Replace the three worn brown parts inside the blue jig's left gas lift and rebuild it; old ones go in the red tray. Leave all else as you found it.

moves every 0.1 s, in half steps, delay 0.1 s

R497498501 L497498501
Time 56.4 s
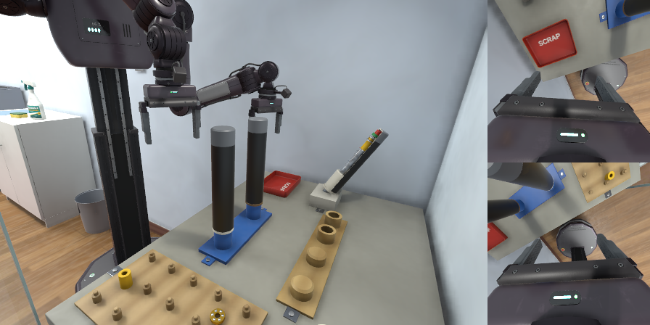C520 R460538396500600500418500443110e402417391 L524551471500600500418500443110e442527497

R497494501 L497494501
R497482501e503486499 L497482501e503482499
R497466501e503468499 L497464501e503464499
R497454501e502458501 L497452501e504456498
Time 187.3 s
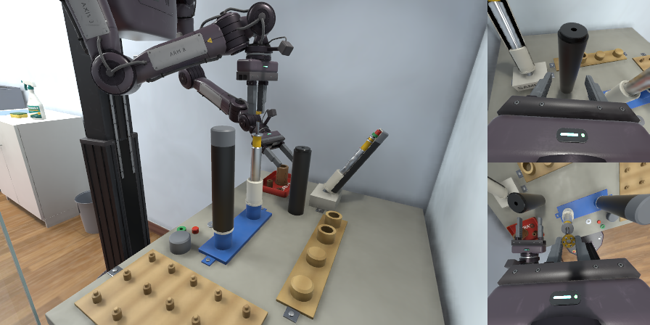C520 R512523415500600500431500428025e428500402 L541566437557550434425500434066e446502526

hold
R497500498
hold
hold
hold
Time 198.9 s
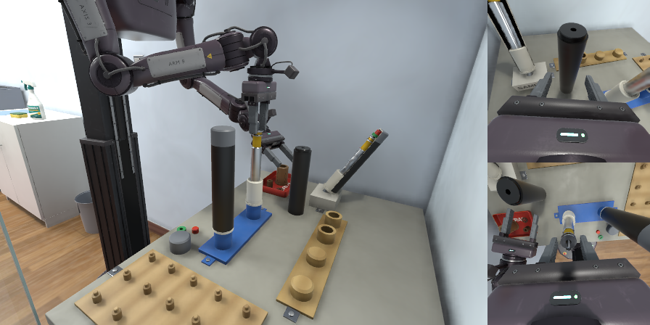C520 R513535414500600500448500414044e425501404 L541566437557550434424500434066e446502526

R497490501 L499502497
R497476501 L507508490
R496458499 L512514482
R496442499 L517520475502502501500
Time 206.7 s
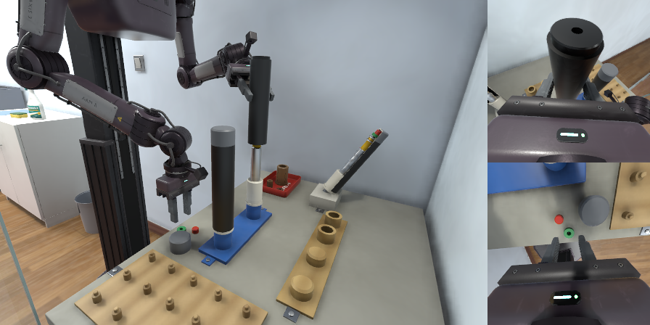C520 R462594396500600500447500415038e381499404 L515515411535550420408500460053e444502526

L495578504
L496570502
L496556502
L496536502
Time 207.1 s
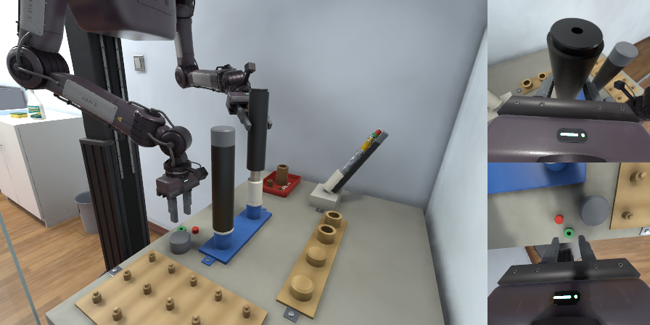C520 R462594396500600500447500415038e381499404 L515533411535550421408500460053e442501527

L498522503
L496516502
L496518502
L497524505
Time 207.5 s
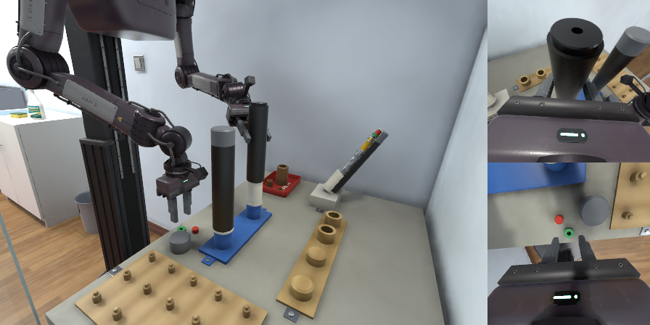C520 R462594396500600500447500415038e381499404 L515541411535550421408500460053e442502526

L496538507
L496554507
L496568507
L497580508
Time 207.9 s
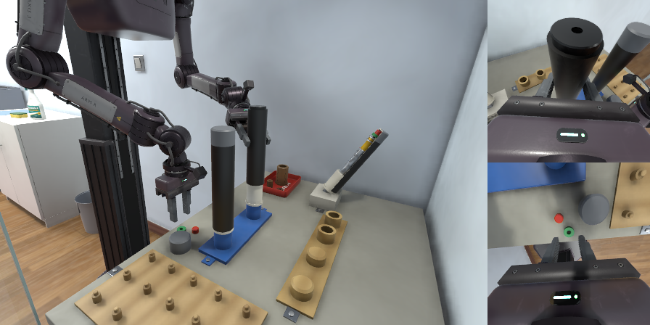C520 R461593396500600500447500415038e381498404 L514543411535547419408500460053e442502525

L496580509
L493578510
L493576510
L492574512
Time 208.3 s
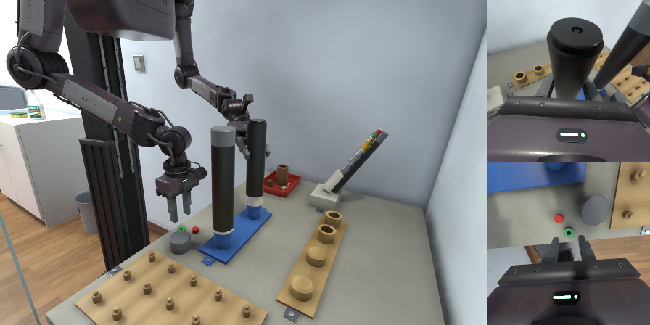C520 R461594396500600500447500415038e381499404 L514552412535547419408500460053e443502524

L493566514
L493550514
hold
L493540514
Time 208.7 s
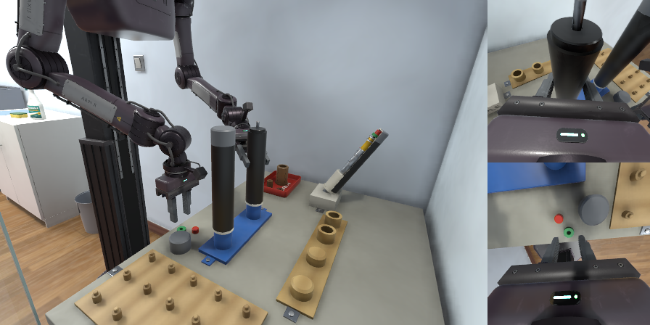C520 R461593396500600500447500415038e381499404 L515558411536546419408500460053e444502522

L492532512
L493526510
L493522510
hold
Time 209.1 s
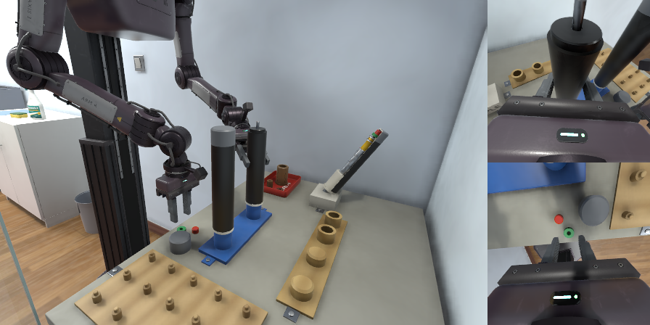C520 R461594396500600500447500415038e381499404 L515558411536546419408500460053e443502522

L493520510
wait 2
R499512502 L494516508
R497528501 L494510508
R497538501 L496504507
